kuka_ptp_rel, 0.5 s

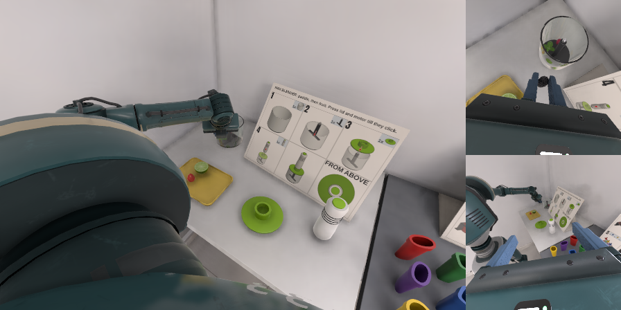R joints 55 100 -47 111 -13 69 -80, 356 -289 429, 18 94 -30, 98 -17 6, 110. L joints 21 73 -32 100 38 -74 -102, 463 543 127, 35 46 -82, 80 -61 0, 20. Torso joints 499. Base. Head 48 43. Camera 85 62 582, 49 54 -68, 74 -67 0

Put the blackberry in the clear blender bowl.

R: PTP_REL {A1 0.01, A2 0.05, A3 -0.03, A4 0.02, A5 0.04, A6 0.01, A7 -0.05}
L: PTP_REL {A1 20.73, A2 -14.19, A3 -1.98, A4 -33.26, A5 4.22, A6 6.22, A7 -33.63}
L: GRIP(15.7)
